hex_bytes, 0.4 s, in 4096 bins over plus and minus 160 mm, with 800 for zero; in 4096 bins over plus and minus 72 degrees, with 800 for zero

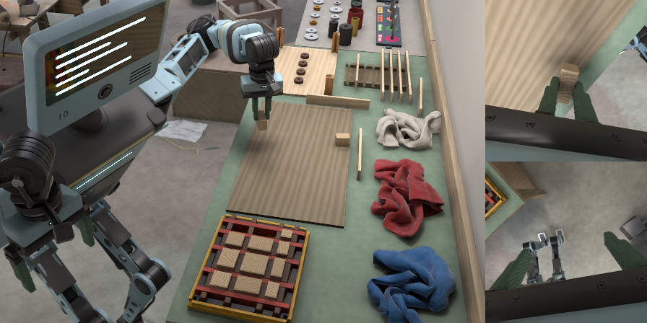R -308 658 566, 0 100 0, -60 0 -80, 110. L 49 811 1235, 1 100 0, -99 1 -14, 23. Base. Camera 930, 0 62 78, 100 1 0

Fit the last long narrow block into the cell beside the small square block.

800800800800800800000C808D38007FE80D63EFFF800800800
